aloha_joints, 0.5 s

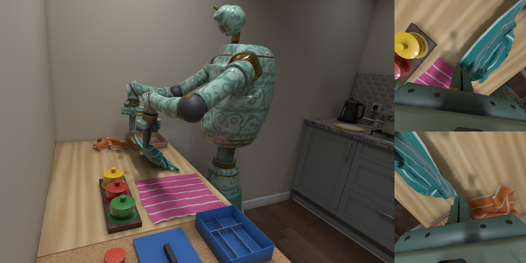R joints 51 13 -50 74 86 -114 -9, 514 -90 159, 2 13 -99, 100 -3 2, 2. L joints 59 38 -79 106 88 -95 56, 419 138 156, 10 -10 -99, -63 -78 2, 2. Torso joints 452. Base. Camera 351 1169 537, -15 -95 -28, -99 12 10
[1.025, 0.665, -1.373, 1.852, 1.536, -1.665, 0.977, 0.02, 0.889, 0.234, -0.877, 1.286, 1.493, -1.994, -0.155, 0.02, 0.452, 0.000, 0.000, 0.000]

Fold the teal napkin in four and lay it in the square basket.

[1.121, 0.780, -1.323, 2.059, 1.567, -1.710, 0.952, 0.00, 0.927, 0.330, -0.815, 1.498, 1.627, -2.040, -0.095, 0.05, 0.452, 0.000, 0.000, 0.000]
